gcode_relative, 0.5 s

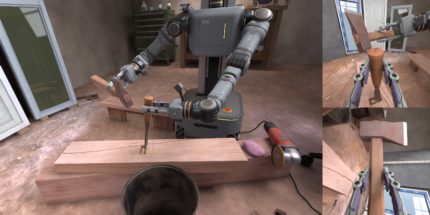R 580 -355 505, 95 -11 -28, 25 -19 95, 34. L 598 -189 448, -1 -100 -4, -100 1 2, 31. Camera 1164 87 741, -84 -33 -43, -34 94 -5

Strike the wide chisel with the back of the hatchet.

T1 G91 G1 X4.8 Y-28.6 Z-113.2 A4.8 B6.5 C-5.8 S0.2
T2 G91 G1 X-22.2 Y35.8 Z-10.4 A-11.6 B2.8 C0.3 S0.0
